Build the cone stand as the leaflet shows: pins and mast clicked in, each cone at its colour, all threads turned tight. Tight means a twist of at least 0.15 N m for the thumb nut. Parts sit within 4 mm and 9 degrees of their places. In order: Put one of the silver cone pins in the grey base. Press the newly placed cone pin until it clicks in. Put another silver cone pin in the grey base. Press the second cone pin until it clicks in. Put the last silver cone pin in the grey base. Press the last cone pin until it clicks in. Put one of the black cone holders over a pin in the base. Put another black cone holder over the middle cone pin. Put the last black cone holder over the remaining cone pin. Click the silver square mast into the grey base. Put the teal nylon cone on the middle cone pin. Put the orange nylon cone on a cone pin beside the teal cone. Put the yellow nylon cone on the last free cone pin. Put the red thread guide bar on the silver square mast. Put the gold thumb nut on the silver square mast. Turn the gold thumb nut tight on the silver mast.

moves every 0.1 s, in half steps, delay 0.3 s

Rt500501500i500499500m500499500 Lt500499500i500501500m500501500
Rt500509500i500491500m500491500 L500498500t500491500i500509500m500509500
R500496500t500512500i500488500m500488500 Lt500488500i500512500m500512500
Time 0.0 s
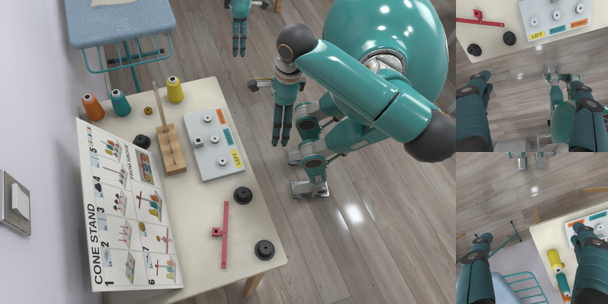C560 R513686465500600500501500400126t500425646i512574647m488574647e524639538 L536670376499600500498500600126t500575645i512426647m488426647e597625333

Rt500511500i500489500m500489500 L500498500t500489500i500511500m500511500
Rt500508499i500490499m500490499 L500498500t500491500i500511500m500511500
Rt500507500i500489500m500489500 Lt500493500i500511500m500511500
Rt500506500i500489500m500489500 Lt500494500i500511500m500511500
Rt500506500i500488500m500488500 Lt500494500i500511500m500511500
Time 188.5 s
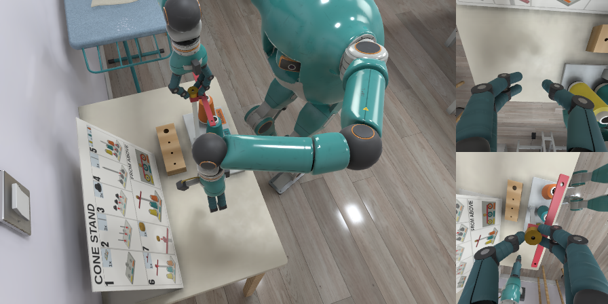C560 R482667392501600500589499545019t500482645i512518647m488517646e466628461 L498705335500600500470500595032t500525645i512476647m488476647e572645339

R501500502498608501500e507480507
R501500502500610500500
R500500500500610500500e510480505
R500500500500610500500
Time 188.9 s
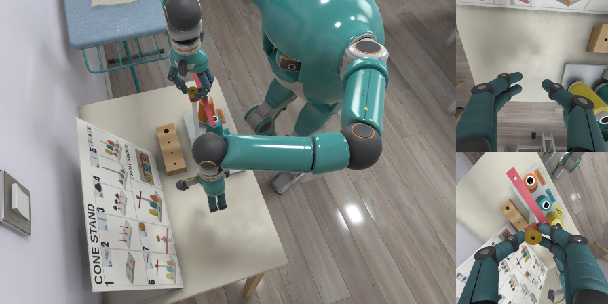C560 R482667392500600500594500465019t500482645i512518647m488517646e467624463 L498705335500600500470500595032t500525645i512476647m488476647e572645339

R500500500500608500500
R500500500500608500500e514478503
R500500500500608500500
R500500500500608500500
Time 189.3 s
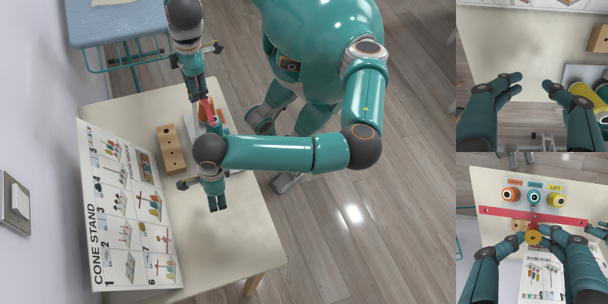C560 R483667392500600499537500407019t500481645i512517647m488517646e469620464 L498705335500600500470500595032t500525645i512476647m488476647e572645339

R500500500500610500500e517478501
R500500500501610502500e514484500
R499500498501608502500
R499500498500608500500e501502497
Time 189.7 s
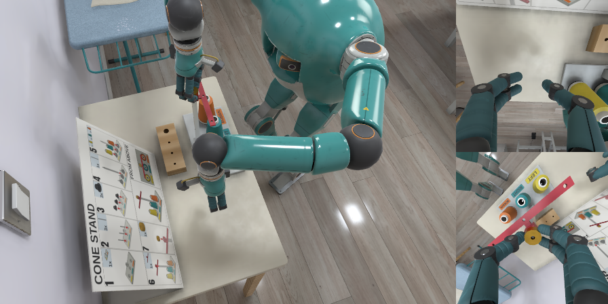C560 R483667392500600500457500410019t500481645i512517647m488517646e471617465 L498705335500600500470500595032t500525645i512476647m488476647e572645339

R499500498500610500500
R499500498500608500500e499502498
R499500498500608500500t500510497i500493498m500494498
R499500498500608500500t500503499i500498499m500498499
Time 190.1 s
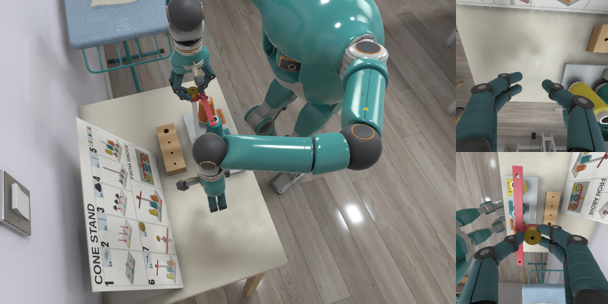C560 R483667392500600500404500471019t500481645i512517647m488517646e473614465 L498705335500600500470500595032t500525645i512476647m488476647e572645339

R499500498500600500500t500499500i500501500m500501500
R500500500500556500500t500498500i500502500m500502500
R500500500500502500500t500497500i500503500m500503500
R500500500500450500500t500496500i500505500m500504500
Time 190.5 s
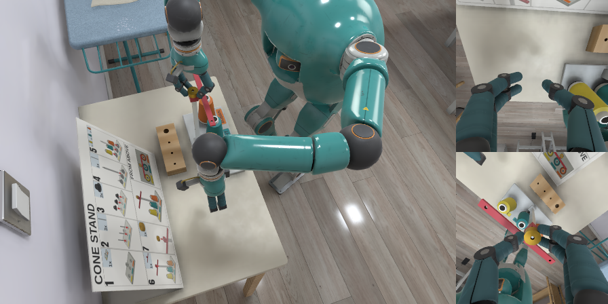C560 R483667392500600500414500551019t500480645i512517647m488517646e474613465 L498705335500600500470500595032t500525645i512476647m488476647e572645339

R501502502500414500500t500495500i500506500m500505500
R501500502500400500500t500497500e487516499
R501500502500398500500
R500500500500398500500i500501500
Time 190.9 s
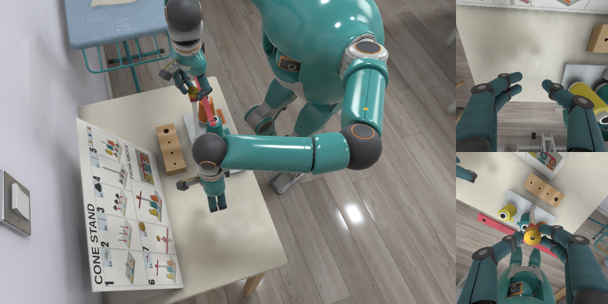C560 R483667391500600500418500557026t500477645i512520647m488520647e474614465 L498705335500600500470500595032t500525645i512476647m488476647e572645339

R498502501500398500500m500501500e489516497
R499500503500398500500
R501500502500396500500
R500500500501398497500e491516496
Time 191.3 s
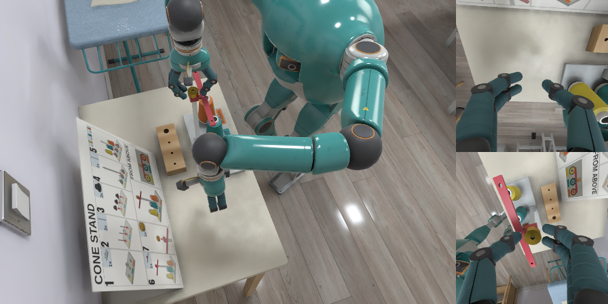C560 R483667392500600500403500475033t500474645i512525647m488524647e470619464 L498705335500600500470500595032t500525645i512476647m488476647e572645339

R498500501502398499500
R500500500500398500500
R500502500500398500500e492516495
R499500498500398500500
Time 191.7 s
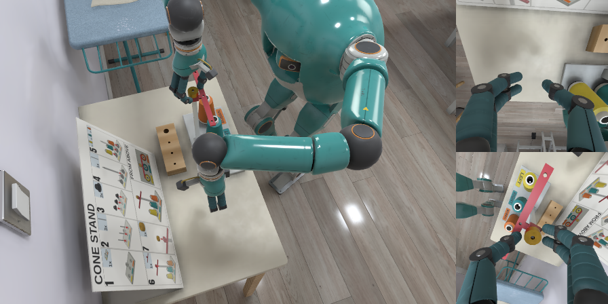C560 R483667392500600500449500414033t500474645i512525647m488524647e468622463 L498705335500600500470500595032t500525645i512476647m488476647e572645339

R500498500500398500500
R498500501500398500500e493514497
R497502499500398500500
R499500498500398500500
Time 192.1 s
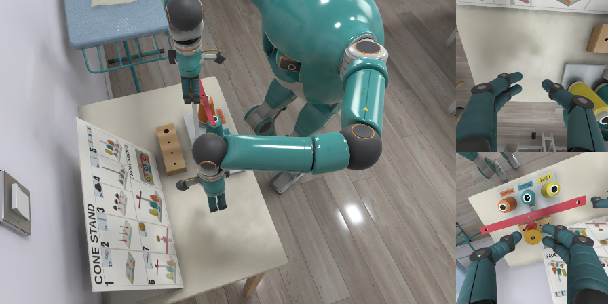C560 R483667392499600500524500403033t500474645i512525647m488525647e466626462 L498705335500600500470500595032t500525645i512476647m488476647e572645339

R499500498500398500500e497510495
R499500498502398499500
R500500500502398499500e502498499
R502502499500396500500e503494501
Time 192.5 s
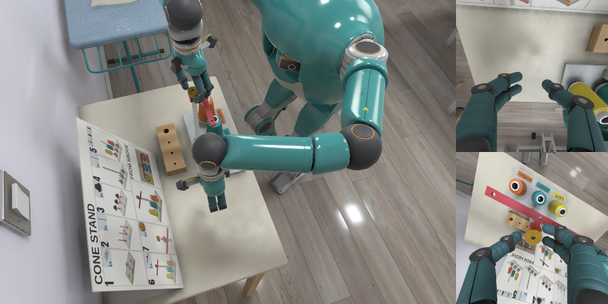C560 R482667392500600499586500448033t500474645i512525647m488525647e465629461 L498705335500600500470500595032t500525645i512476647m488476647e572645339

R501498497498398501500
R499500498500398500500e500502500
R499500498500398500500e503492501
R502498499500398500500
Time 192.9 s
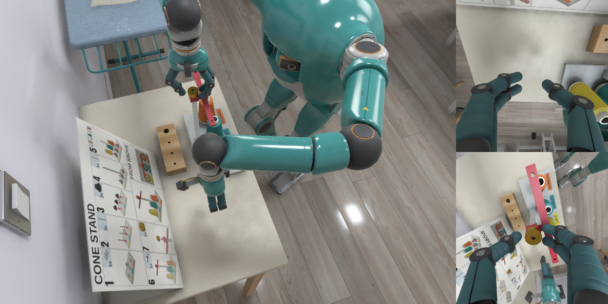C560 R482667392500600500599500514033t500474645i512525647m488525647e465629461 L498705335500600500470500595032t500525645i512476647m488476647e572645339

R503500501500398500500t500504500i500496500m500496500e498510494
R502502499500398500500t500505500i500495500m500495500
R502500499500406500500i500495500m500495500
R500500500502440499500t500505500i500495500m500495500e501504497
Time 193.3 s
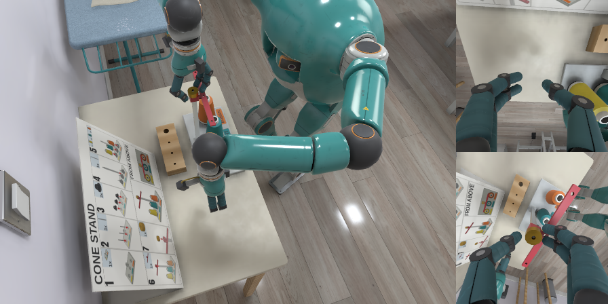C560 R483666391500600500560500580033t500474645i512525647m488525647e465630461 L498705335500600500470500595032t500525645i512476647m488476647e572645339

Rt500505500i500495500m500495500
Rt500502500i500495500m500499500
Rt500502499i500498499m500498499
R500500500500502500500t500507497i500495498m500494498
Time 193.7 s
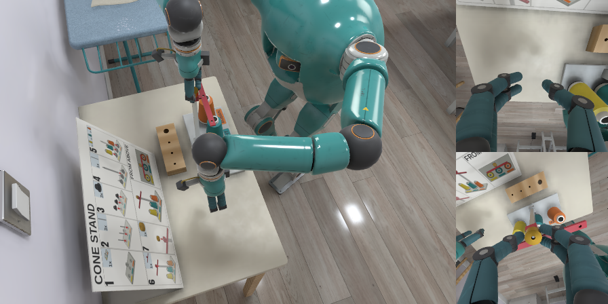C560 R483667391500600500501500600023t500479645i512520647m488520647e465632459 L498705335500600500470500595032t500525645i512476647m488476647e572645339

R500500500500516500500t500512496i500492497m500491497
R500500500498534501500t500509497i500493498m500493498
R500500500498566501500t500509497m500493498
R498500501500594500500i500493498e502488506
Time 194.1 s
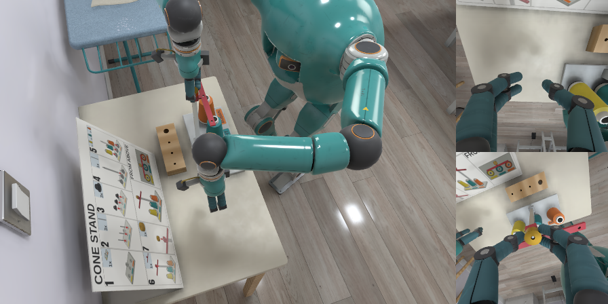C560 R483667391500600501505499600020t500481645i512518647m488518647e465632460 L498705335500600500470500595032t500525645i512476647m488476647e572645339

R498500501500606500500
R498500501500610500500e504482507
R498500501500610500500
R498500501500608500500
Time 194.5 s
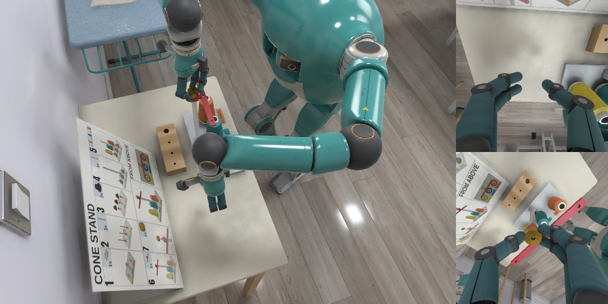C560 R483667392500600500555500584019t500481645i512518647m488518647e465630460 L498705335500600500470500595032t500525645i512476647m488476647e572645339

R500500500500608500500e505482508
R501500502500610500500
R501500502500610500500
R500500500500610500500e509480506
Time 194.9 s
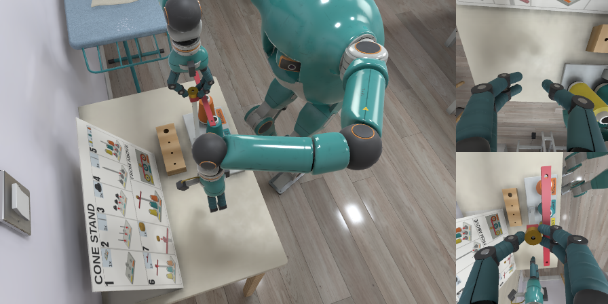C560 R482667392500600500600500506019t500481645i512518647m488518647e466626462 L498705335500600500470500595032t500525645i512476647m488476647e572645339

R500500500501608502500
R501500502501608502500
R500500500500610500500t500510496i500492497m500492497e510480505
R500500500500610500500t500509497i500493498m500493498
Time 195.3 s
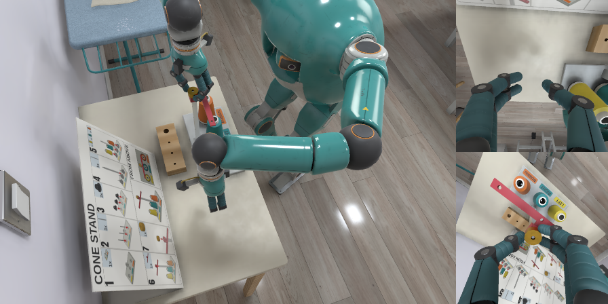C560 R482667392500600500578500438019t500481645i512518647m488518647e467623463 L498705335500600500470500595032t500525645i512476647m488476647e572645339

R500500500500608500500
R500500500500608500500t500510496i500493497m500492497e513480506
R500500500500610500500t500509497i500494498m500493498
R500500500501610502500i500493498
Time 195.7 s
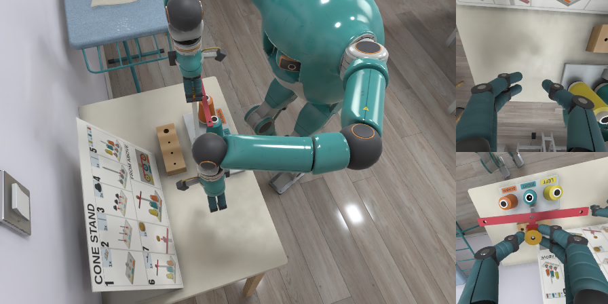C560 R483667392500600500507500400019t500481645i512517647m488518646e470619464 L498705335500600500470500595032t500525645i512476647m488476647e572645339

R500500500501610502500t500511496i500492497m500492497
R499500498498608501500t500509497i500494498m500493498
R499500498498608501500t500510496i500493497e499502498
R499500498500610500500t500509497i500494498
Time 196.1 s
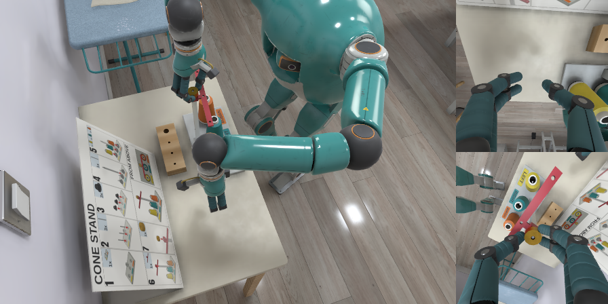C560 R483667392500600501431500428019t500481645i512517646m488518646e472615465 L498705335500600500470500595032t500525645i512476647m488476647e572645339

R499500498500610500500e498504497
R500500500501608502500t500507498i500496499m500495499
R497500499500608500500t500502499i500499499m500498499e499500498
R499500498500600500500t500499500i500501500m500501500
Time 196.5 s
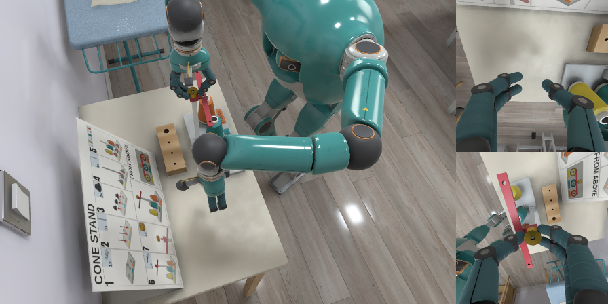C560 R483667392500600500400500502019t500481645i512517646m488518646e473615465 L498705335500600500470500595032t500525645i512476647m488476647e572645339

R498500501500556500500t500498500i500502500m500502500
R500500500500502500500t500497500i500503500m500503500
R500500500500450500500t500496500i500505500m500504500
R501500502500414500500t500496500i500505500m500505500
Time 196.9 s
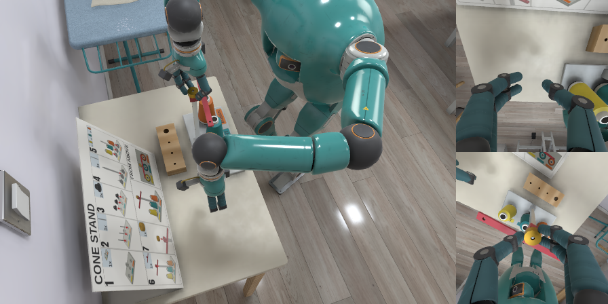C560 R483667391500600500428500569022t500479646i512518646m488519647e473614465 L498705335500600500470500595032t500525645i512476647m488476647e572645339

R501500502500400500500
R501500502500398500500t500499500e491516496
R501500502500398500500
R501500502500398500500i500501500
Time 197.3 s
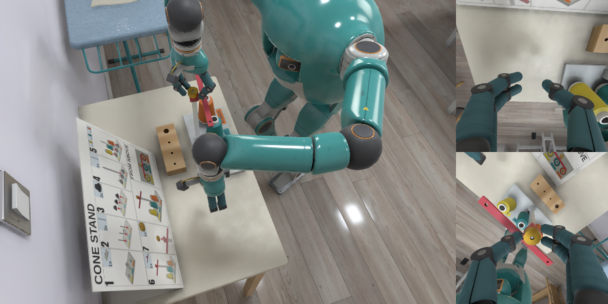C560 R483667392500600500405500532031t500475646i512523646m488523647e472616465 L498705335500600500470500595032t500525645i512476647m488476647e572645339

R500500500502398499500e493512497
R498500501502398499500e497504499
R500500500499398498500
R500500500499398498500
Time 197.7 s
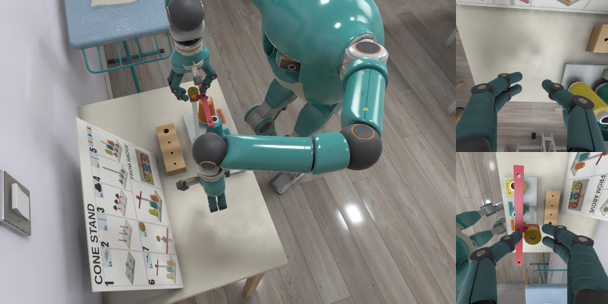C560 R483667392499600500410500456033t500474646i512524646m488525647e469621464 L498705335500600500470500595032t500525645i512476647m488476647e572645339

R498500501500398500500e493512497
R498500501500398500500
R500500500500398500500
R499500498500398500500
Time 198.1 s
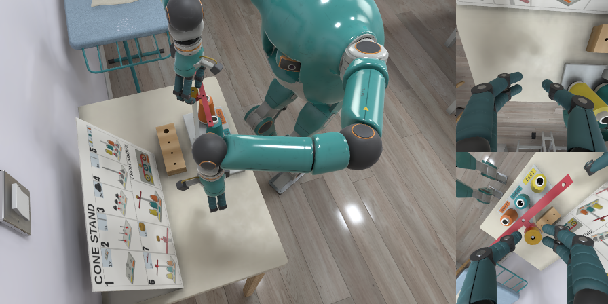C560 R483667392500600500467500406033t500474646i512525646m488525647e467624463 L498705335500600500470500595032t500525645i512476647m488476647e572645339

R499500498500398500500e497512495
R499500498500398500500
R500500500500398500500
R499500498500398500500e497512495
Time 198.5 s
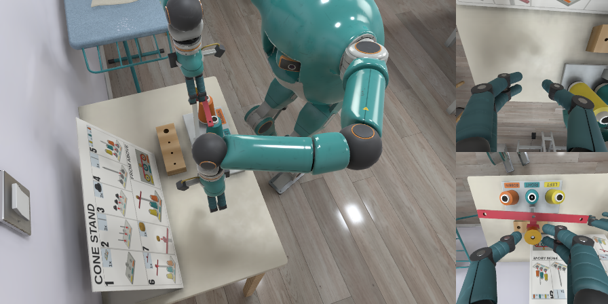C560 R483667392500600500543500410033t500474646i512525646m488525647e466627462 L498705335500600500470500595032t500525645i512476647m488476647e572645339

R499500498500398500500e499504498
R499500498500398500500e501502497
R500502500500396500500e502492503
R500500500500396500500
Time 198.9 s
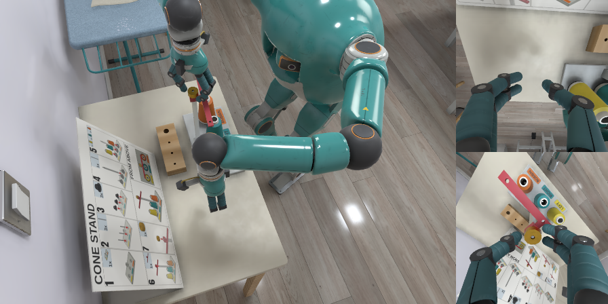C560 R482667392500600499594500465033t500474646i512525646m488525647e465630461 L498705335500600500470500595032t500525645i512476647m488476647e572645339

R500498500500398500500e501502497
R501502497500398500500e503496498
R501500497500400500500e503496501
R502500499500398500500t500505500i500496500m500495500
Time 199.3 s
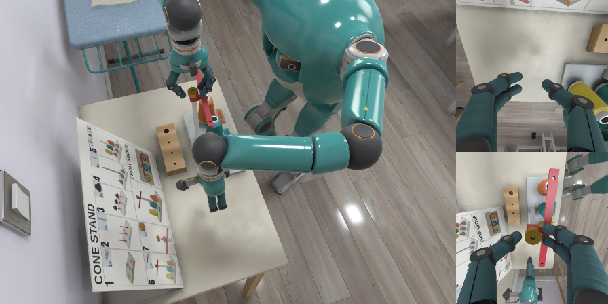C560 R482667392500600500591500542033t500474646i512525646m488525647e465630461 L498705335500600500470500595032t500525645i512476647m488476647e572645339

R503500501500398500500e498510497
R500500500500404500500t500505500i500495500m500495500
R500498500500440500500t500505500i500495500m500495500
Rt500505500i500496500m500495500
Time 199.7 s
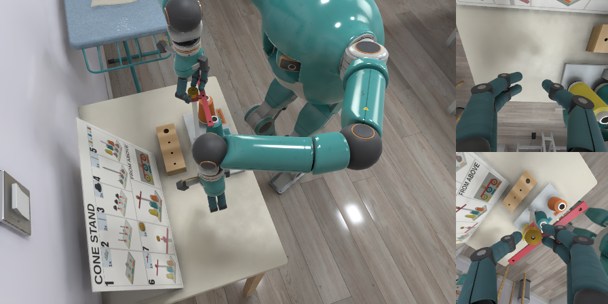C560 R483667391500600500536500593029t500476646i512523646m488523647e465630460 L498705335500600500470500595032t500525645i512476647m488476647e572645339

R500500500500498500500t500501500i500495500m500498500
Ri500498500m500500499
R500502500500502500500t500506498i500497499m500495498
R500502500500516500500t500512496i500494498m500491497
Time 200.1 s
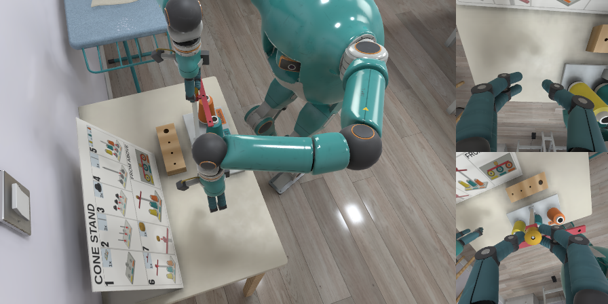C560 R483667391500600500500500600021t500480646i512518647m488519647e465632460 L498705335500600500470500595032t500525645i512476647m488476647e572645339

R500500500500534500500
R500500500500566500500e503486505
R498500501500594500500i500494498
R498500501500606500500
R498500501500608500500e504482507
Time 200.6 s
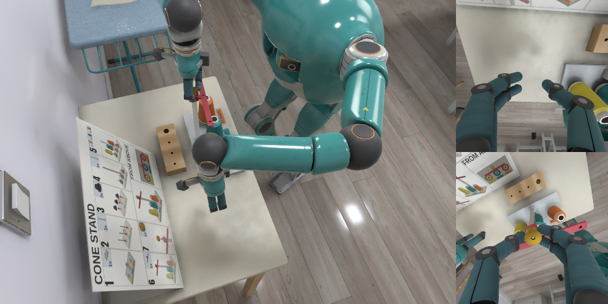C560 R483667391500600500513500599019t500481646i512517646m488518647e465632460 L498705335500600500470500595032t500525645i512476647m488476647e572645339

R500500500500608500500
R500500500500608500500
R498500501500608500500e505482508
R500500500501608502500
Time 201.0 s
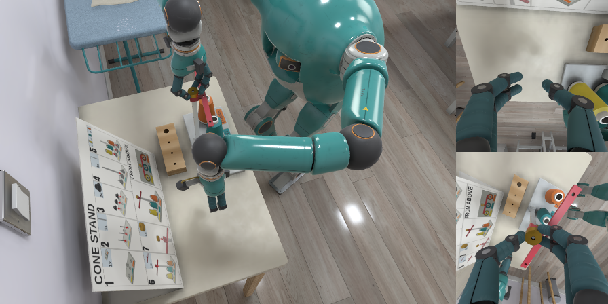C560 R482667392500600500578500563019t500482646i512517646m488518647e466628461 L498705335500600500470500595032t500525645i512476647m488476647e572645339

R501500502501608502500t500510496
R501500502500608500500e507482507
R500500500500608500500
R500500500500608500500t500507497i500495498m500494498e510480505
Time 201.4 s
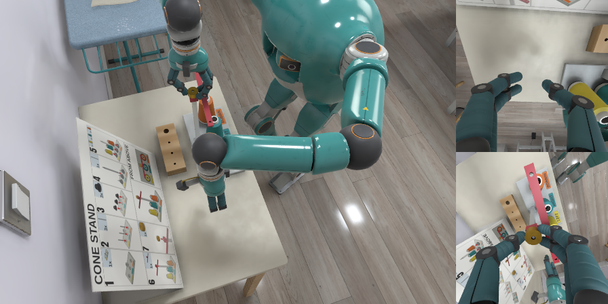C560 R482667392500600500599500486019t500482646i512518646m488518647e467624463 L498705335500600500470500595032t500525645i512476647m488476647e572645339

R500500500498608501500t500502499i500498499m500498499
R500500500501600502500t500499500i500501500m500501500
R500500500500554500500t500498500i500503500m500502500
R500500500500502500500t500497500i500504500m500504500e502494503
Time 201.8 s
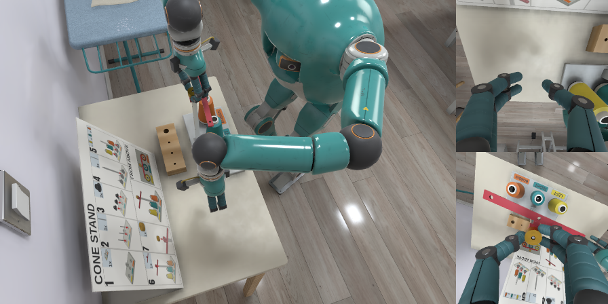C560 R483667392500600500557500418019t500482646i512517646m488518647e469620464 L498705335500600500470500595032t500525645i512476647m488476647e572645339

R498500501500452500500t500496500i500505500m500505500e497502499
R499500498500418500500t500505500i500496500m500495500
R497500499500406500500i500496500m500495500
R499500498500412500500e493514497
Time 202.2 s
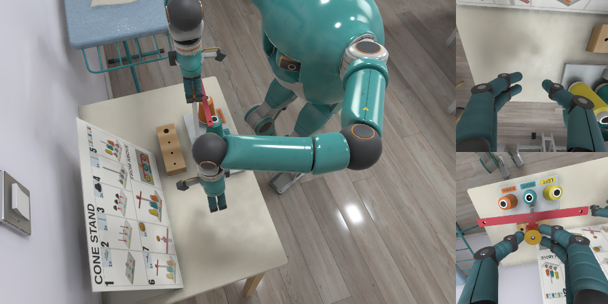C560 R483667392500600500519500402024t500479646i512520646m488520647e470618465 L498705335500600500470500595032t500525645i512476647m488476647e572645339

R500500500500446500500t500502499i500499500m500499500
R500500500500480500500t500506497i500495498m500496498
Rt500511495i500492497m500492497
Rt500514494i500489496m500490496
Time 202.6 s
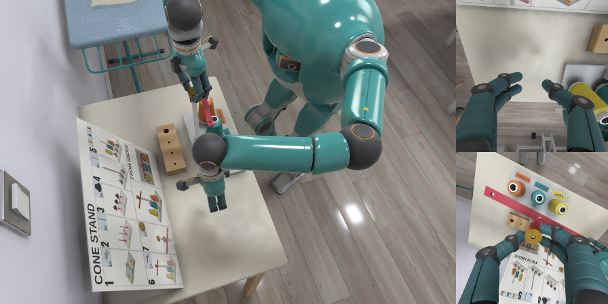C560 R482667392500600500578500437021t500481646i512520647m488519647e468622464 L498705335500600500470500595032t500525645i512476647m488476647e572645339

R500500500500502500500t500514495m500490497
R500498500500506500500i500489497m500490497
R501498502500514500500
R503500501500532500500
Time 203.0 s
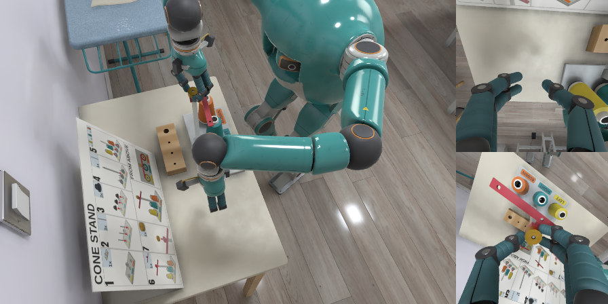C560 R482667392500600500580500440019t500482645i512519646m488518646e468622464 L498705335500600500470500595032t500525645i512476647m488476647e572645339

R502500499500550500500
R500500500500556500500e507488503
R501500502500556500500
R503500501500556500500
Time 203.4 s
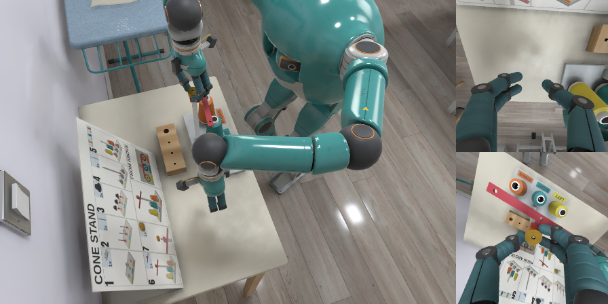C560 R482667392500600500571500430018t500483645i512518646m488518646e468622464 L498705335500600500470500595032t500525645i512476647m488476647e572645339

R500500500500558500500
R500500500500558500500e510486501
R502498499500556500500
R502500499500548500500
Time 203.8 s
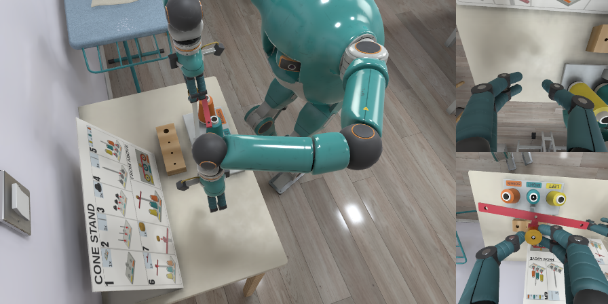C560 R483667392500600500536500407018t500482645i512518646m488518646e469619465 L498705335500600500470500595032t500525645i512476647m488476647e572645339

R500500500500540500500
R500498500500536500500
R500500500500536500500
R500500500500536500500e510486501
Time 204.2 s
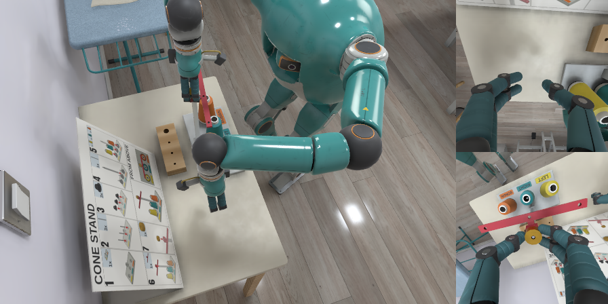C560 R483667392500600500495500400018t500482645i512518646m488518646e471617465 L498705335500600500470500595032t500525645i512476647m488476647e572645339

R500500500501536502500
R501500497501536502500
R499500498500538500500
R500500500500538500500
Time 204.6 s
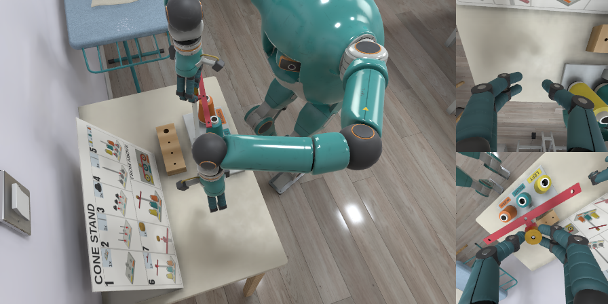C560 R483667392500600500468500405018t500482645i512518646m488518646e472615466 L498705335500600500470500595032t500525645i512476647m488476647e572645339

R500500500500536500500e494506499
R499500498500536500500
R499500498500534500500
R500500500500526500500
